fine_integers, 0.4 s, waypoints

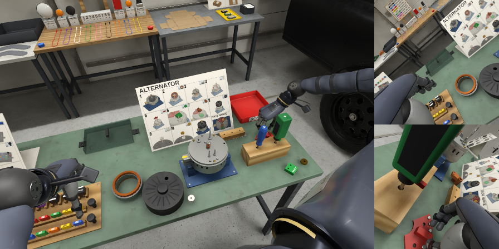R 474 -364 48, 0 0 -100, 31 95 0, 22, tips 15 28 124, 23 65 125, 6 65 125, -10 41 65, -22 40 59. L 461 400 323, 0 0 -100, -94 34 0, 96, tips 15 12 123, 21 -106 124, 4 -106 125, -13 -107 122, -28 -104 102. Base. Camera 91 310 804, 59 -37 -71, -56 -82 -4
47420,-36441,4835,-4918,-31007,-40,2155,1519,2825,12423,2347,6470,12541,603,6489,12496,-1000,4051,6544,-2189,3968,5853,46079,39974,32293,18083,-25677,4,9600,1507,1202,12308,2109,-10567,12423,399,-10621,12530,-1252,-10690,12154,-2812,-10439,10221,0,0,0

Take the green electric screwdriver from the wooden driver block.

47350,-36420,20684,-4928,-31001,-50,2144,1530,2764,12421,2351,6476,12539,600,6482,12498,-1006,4049,6555,-2075,3864,5986,46039,40007,32302,18084,-25679,11,9600,1507,1202,12308,2109,-10566,12423,399,-10619,12530,-1252,-10690,12154,-2812,-10438,10222,11,0,2
